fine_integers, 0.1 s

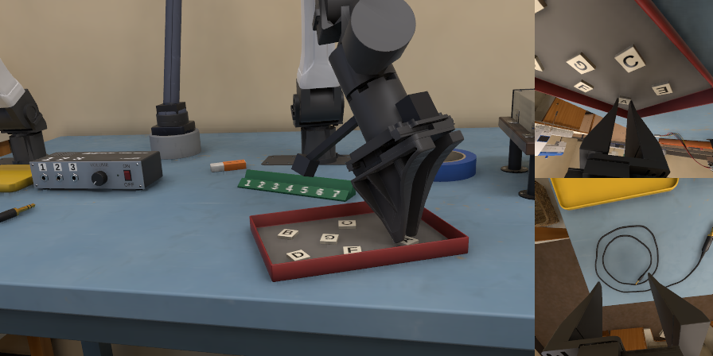R 399 -293 118, -7 0 -100, -5 100 0, 75. L 417 441 16, 35 41 -84, -77 64 0, 17. Camera 936 436 226, -93 -25 -27, -24 97 -7
39885,-29341,11843,755,-30694,44,7500,41737,44102,1643,-11031,23660,3168,1693

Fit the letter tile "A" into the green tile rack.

39885,-29338,11842,756,-30694,44,7500,41443,44020,1720,-11049,23839,3219,1434
